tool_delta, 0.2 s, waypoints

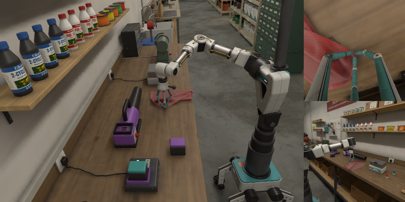R 9 847 1271, 0 100 0, -85 0 -52, 9, tips 0 -11 200, 8 5 201, -10 8 199. Base. Camera 861, -5 53 85, 100 10 0

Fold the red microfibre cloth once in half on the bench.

R483495467500500498491t500508500i493496499m505495500 B500500500
